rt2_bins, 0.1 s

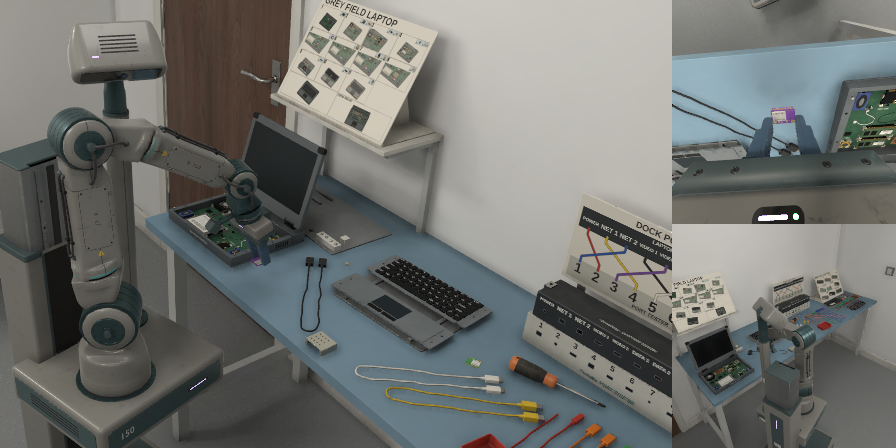R 150 354 83, 7 29 -95, -97 22 -1, 29. Base. Camera 1124 -801 1013, -49 73 -48, 80 59 8

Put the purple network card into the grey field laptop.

0 106 136 128 128 128 128 208 128 128 128
